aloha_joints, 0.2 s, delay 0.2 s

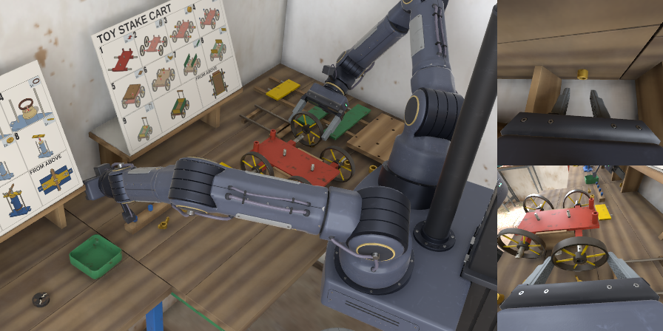R joints 58 49 14 91 24 63 -142, 400 -336 876, 17 82 -54, 98 -21 0, 103. L joints 16 78 21 56 -148 -4 -87, 780 132 852, 73 -37 -58, 45 89 0, 39. Torso joints 575. Base. Camera -80 1102 1967, 32 -70 -64, -89 -46 6
[0.283, 1.365, 0.374, 0.976, -2.591, -0.073, -1.512, 0.35, 1.020, 0.853, 0.247, 1.596, 0.413, 1.102, -2.484, 0.94, 0.575, 0.000, 0.000, 0.000]

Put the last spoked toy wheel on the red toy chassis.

[0.284, 1.365, 0.375, 0.977, -2.592, -0.073, -1.513, 0.35, 1.008, 0.887, 0.255, 1.616, 0.420, 1.046, -2.493, 0.85, 0.576, 0.000, 0.000, 0.000]
